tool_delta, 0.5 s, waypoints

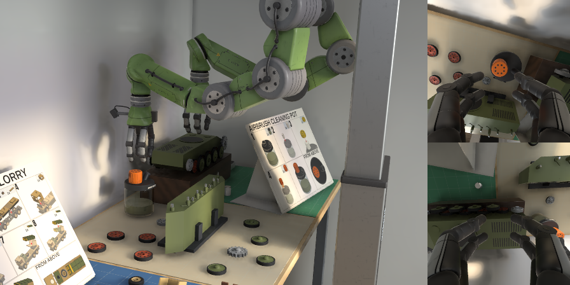R -38 397 1835, -1 100 0, -38 0 -93, 42, tips 18 -29 147, 18 29 147, -18 29 147, -18 -29 147. L -200 451 1668, 1 100 -1, 14 1 99, 52, tips 18 35 146, 18 -34 146, -18 -34 146, -18 34 146. Base. Camera 639, 1 24 97, 100 -4 0

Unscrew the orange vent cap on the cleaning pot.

R509498502500501514501i500500500m500500500r500500500 L517502501500501496500t500500500i500500500m500500500r500500500 B500500500
